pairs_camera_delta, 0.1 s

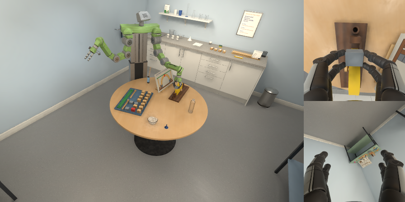R -748 -493 1921, -59 81 6, 30 29 -91, 126, tips 18 -74 147, 18 74 147, -18 74 147, -18 -74 147. L 331 -190 2194, -6 79 61, -88 -33 35, 41, tips 18 28 146, 18 -29 146, -18 -29 146, -18 28 146. Base. Camera 1332, 6 -79 -61

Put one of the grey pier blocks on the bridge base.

R: position x=+0 y=+0 z=+0 thumb thumb_x=+0 thumb_y=+0 thumb_z=+0 index index_x=+0 index_y=+0 index_z=+0 middle middle_x=+0 middle_y=+0 middle_z=+0 ring ring_x=+0 ring_y=+0 ring_z=+0 | L: position x=-2 y=+13 z=+11 rotation rx=-0.5 ry=-0.3 rz=+0.3 grip=-15 thumb thumb_x=+0 thumb_y=-8 thumb_z=-2 index index_x=+0 index_y=+12 index_z=-3 middle middle_x=+0 middle_y=+11 middle_z=-3 ring ring_x=+0 ring_y=-11 ring_z=-3 | base forward=+0 left=+0 turn_left=+0.0
